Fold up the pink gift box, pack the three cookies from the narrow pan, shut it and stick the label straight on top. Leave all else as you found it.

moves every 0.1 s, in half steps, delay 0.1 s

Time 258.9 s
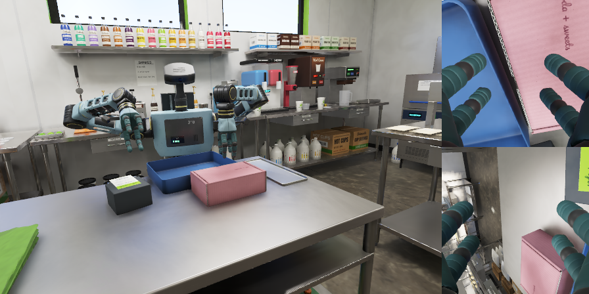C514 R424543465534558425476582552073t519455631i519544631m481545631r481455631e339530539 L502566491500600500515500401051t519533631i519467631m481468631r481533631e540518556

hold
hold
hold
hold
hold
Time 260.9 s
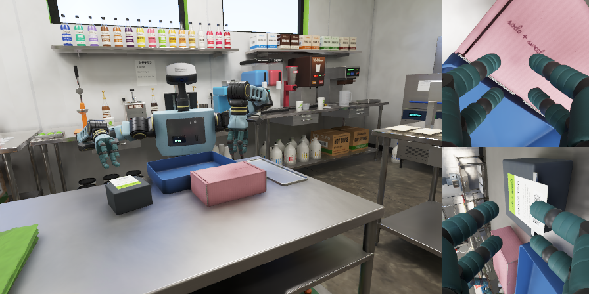C514 R394567477553544427474590536018t519482630i519516629m481517629r481484629e325568577 L515562485494600494461492408020t519517631i519481631m481482631r481519631e547522558

R493506505t500497501i500505502m500504502r500495502 L544490486491544504500t500494500i500506500m500506500r500494500
L546490485492544501500t500494500i500506500m500506500r500494500
Rt500494502 L544490486492546501500t500498500i500503500m500502500r500497500
L542490488492546501500t500494498i500509497m500509497r500491497
L542490488493546503500t500499500i500503500m500502500r500498500
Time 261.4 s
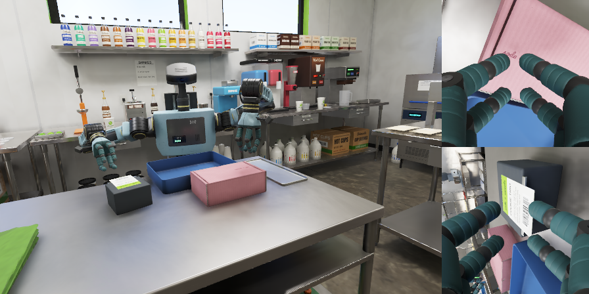C514 R393568478553544428474590535025t519479631i519520631m481521631r481480631e326569579 L524560481489599491433486427005t519510631i519489631m481490631r481511631e549525558

L541490488493542503500i500501500r500499500
L529492491494530503500m500498501
hold
hold
hold
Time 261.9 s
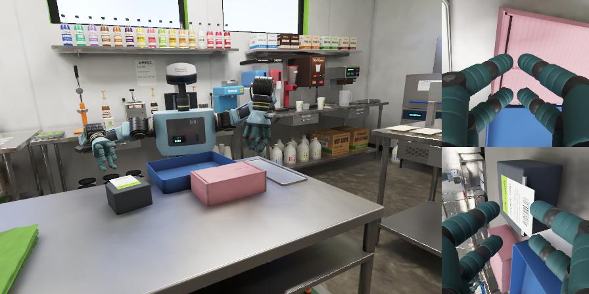C514 R393568478553544428474590535025t519479631i519521631m481521631r481479631e326569579 L529559479485598490420482442003t519510631i519490631m481490631r481510631e549526557

hold
R512520500495498495500
R524540498490498492500
R532554496486500490500
R536550495486500490500
R537538489e495480483
